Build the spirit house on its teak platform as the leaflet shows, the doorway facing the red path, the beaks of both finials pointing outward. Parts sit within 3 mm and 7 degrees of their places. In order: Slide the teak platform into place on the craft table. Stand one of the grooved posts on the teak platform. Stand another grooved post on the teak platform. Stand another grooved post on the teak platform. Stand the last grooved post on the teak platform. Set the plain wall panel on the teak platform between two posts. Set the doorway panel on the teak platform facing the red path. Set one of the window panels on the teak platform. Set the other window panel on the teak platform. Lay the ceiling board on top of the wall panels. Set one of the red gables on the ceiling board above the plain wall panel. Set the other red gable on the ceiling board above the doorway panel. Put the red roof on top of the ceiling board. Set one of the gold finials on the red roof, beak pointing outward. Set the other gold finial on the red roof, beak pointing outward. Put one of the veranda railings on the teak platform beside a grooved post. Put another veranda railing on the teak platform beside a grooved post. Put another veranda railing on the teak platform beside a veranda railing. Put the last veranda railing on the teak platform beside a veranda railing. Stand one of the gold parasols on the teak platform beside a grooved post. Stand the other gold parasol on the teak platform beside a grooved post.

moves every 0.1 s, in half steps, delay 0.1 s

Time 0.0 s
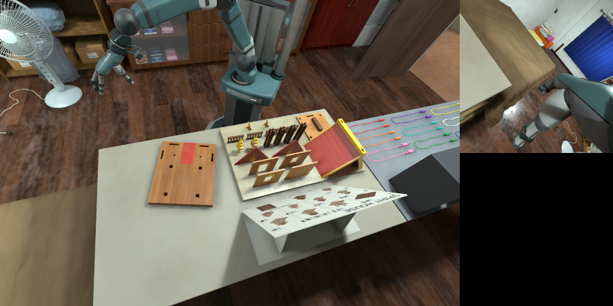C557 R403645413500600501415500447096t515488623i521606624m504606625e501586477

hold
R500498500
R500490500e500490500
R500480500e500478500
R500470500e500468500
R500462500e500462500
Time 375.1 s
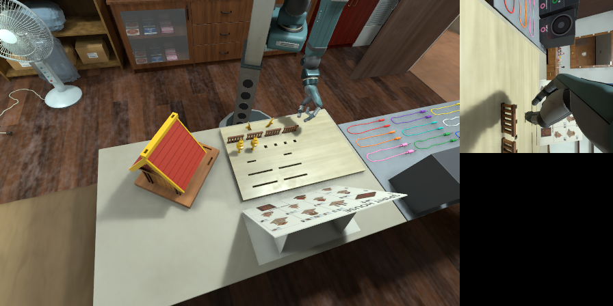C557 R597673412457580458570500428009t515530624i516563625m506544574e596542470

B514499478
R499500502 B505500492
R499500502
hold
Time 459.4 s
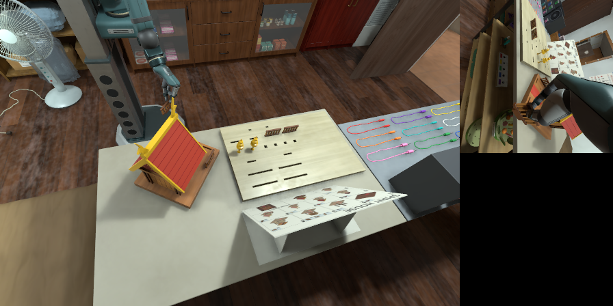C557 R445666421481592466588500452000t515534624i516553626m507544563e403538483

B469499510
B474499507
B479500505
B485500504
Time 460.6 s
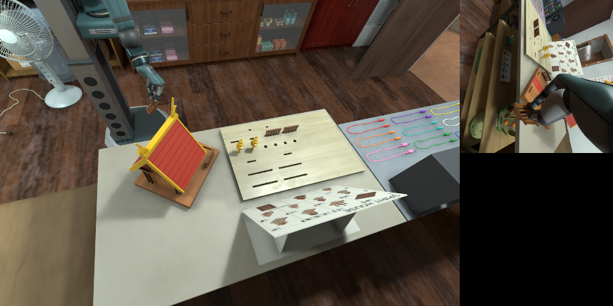C557 R433666421483592465589500455000t515534624i516553626m507544563e391538482

R522512457493498500500
R532520435489496498500
R538524422487496498500
R542526415484496499500
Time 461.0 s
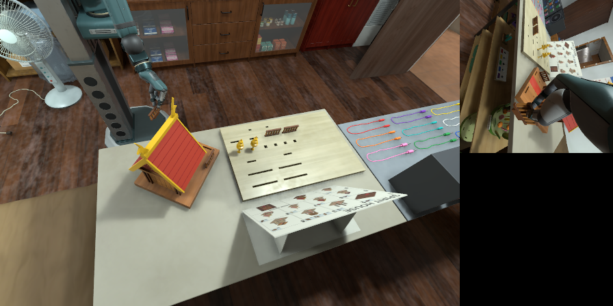C557 R439669410484590460590497457000t515534624i516553626m507544563e395546474

R543526413484494499500
R538522422486496500500
R530520436488496499500
R521522461491498499500
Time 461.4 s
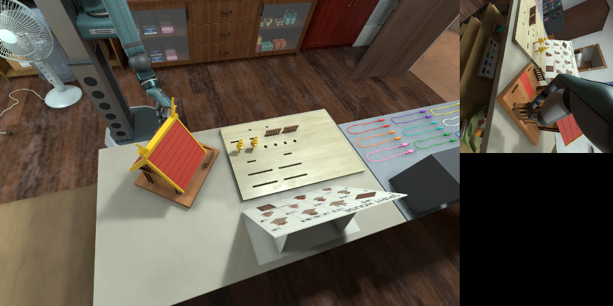C557 R448675390485585449592493461000t515534624i516553626m507544563e399558466

R512522482
R504514493
R500506500
R499502502
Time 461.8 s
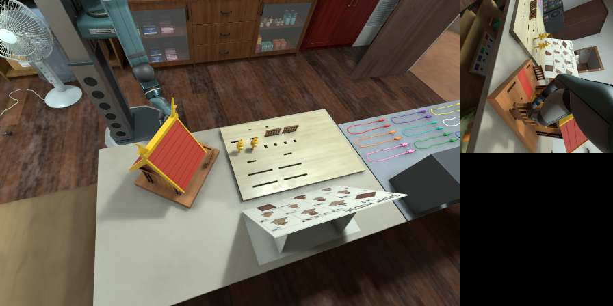C557 R449678387486584448592491461000t515534624i516553626m507544563e401561464

hold
hold
hold
R500504500498500499500
R501508498
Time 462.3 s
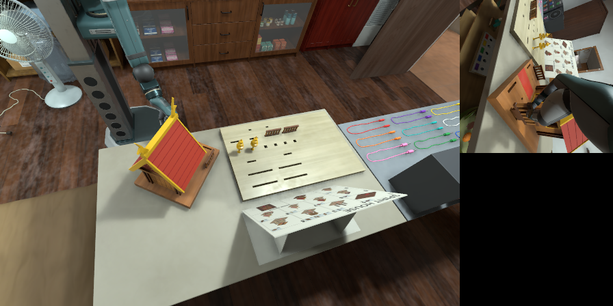C557 R449679388486584447592491461000t515534624i516553626m507544563e401562464

R500512500498500499500
R500512500
R500514500
R500516500
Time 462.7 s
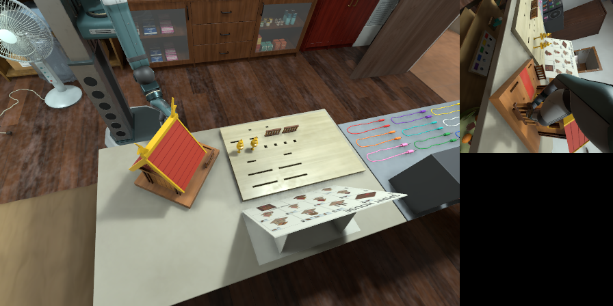C557 R449681387487584447592490462000t515534624i516553626m507544563e401564463

R500512500
R500506500
hold
hold
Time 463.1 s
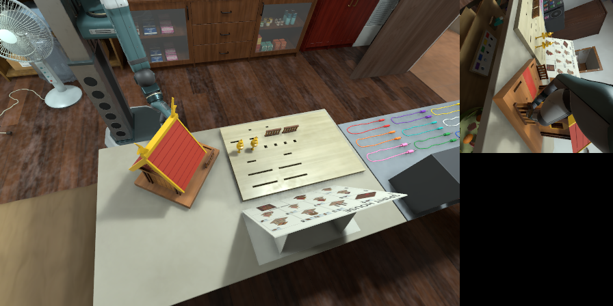C557 R449683387487584447592490462000t515535624i516553626m507544563e402565462

hold
Rt501505499i501496499
Rt501500500i500499500
Rt500498500i500502500
Rt500495500i499504499
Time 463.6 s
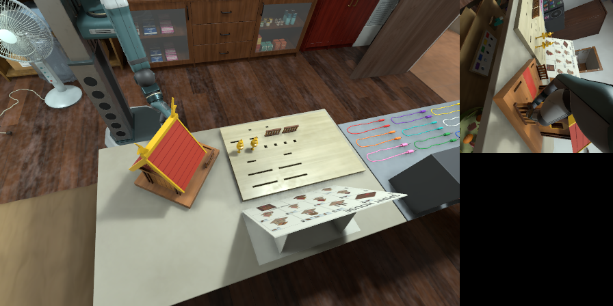C557 R449683387487584447592490462000t515534624i516554626m507544563e402565462

Rt500491500i499513499m500500502
Rm500497504
Rt500498500i499508500m500499507
Rt500502500m500500504
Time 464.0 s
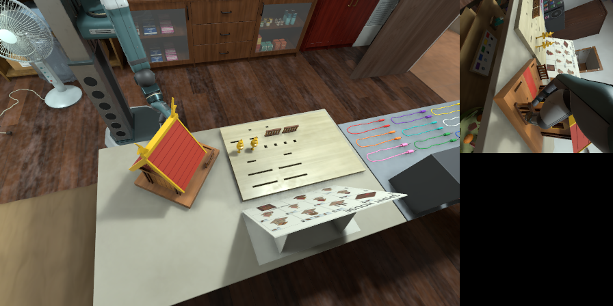C557 R449683387487584447592490462013t515526624i515566625m507542567e402565462

R500490500m500500503
R500474500504504498500m500500502
R501468503511510491500
R501476503517518485500m500500502
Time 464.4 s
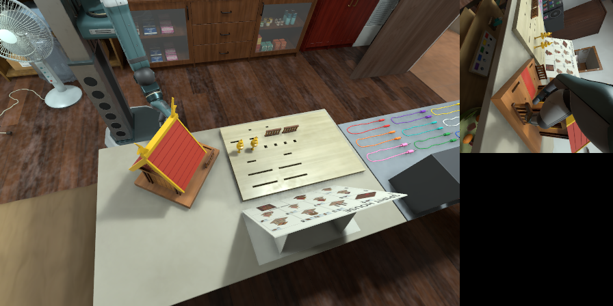C557 R449680387487585449591489459011t515528624i515566625m507543570e401562464

R501486503521522483500m499500502
R501490503522524481500m499500502
R499490504520526480500m500500502
R499490504520526480500
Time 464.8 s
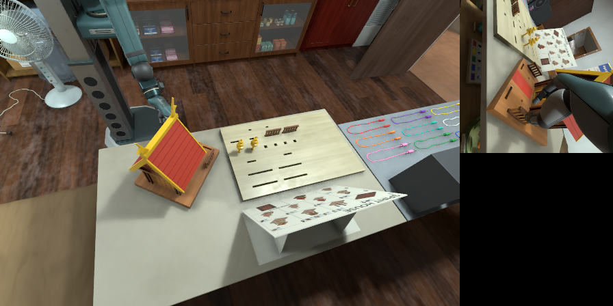C557 R450677389492593465581485443011t515528624i515566625m506542572e399559465

R501492503522526481500m500501502
R501492503521526483500
R498492503519526482500
R498492503519526482500
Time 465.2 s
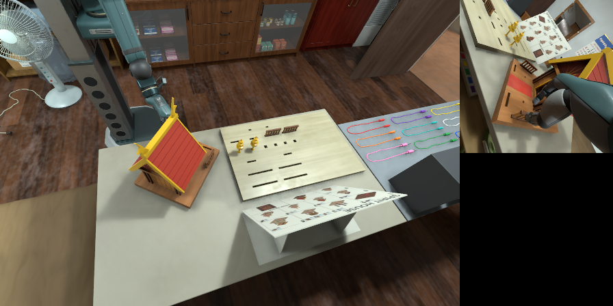C557 R450675390500598481565485425011t515528624i515566625m506543574e398558465

R499492504521526483500
R499492504521526483500
R498492503518528483500
R498492503518528483500
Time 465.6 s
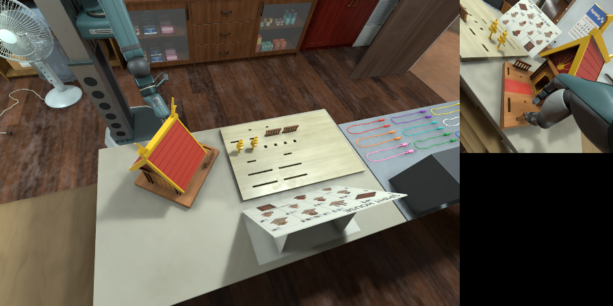C557 R450674392511599495546490412011t515528624i515566625m506543574e397556466

R499492504520528484500
R499492504520528484500
R498496503513522487500
R499498502506510494500
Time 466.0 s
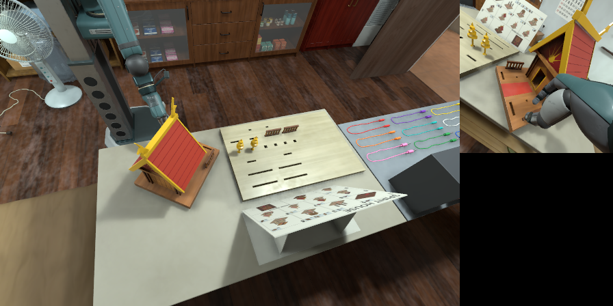C557 R450672393524597506525499403011t515528624i515566625m506543574e396555466

hold
R500500500
hold
hold
R502500501
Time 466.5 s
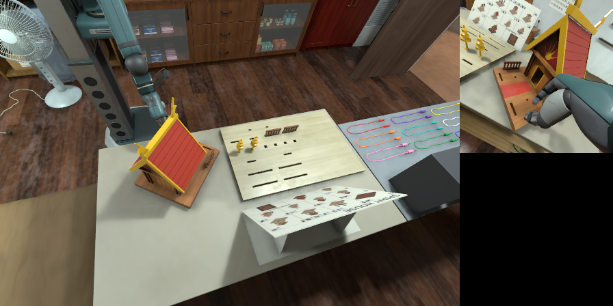C557 R450672393524597506524500403011t515528624i515566625m506543574e396555466

B504500500
B512500500
B521500501
B529500501
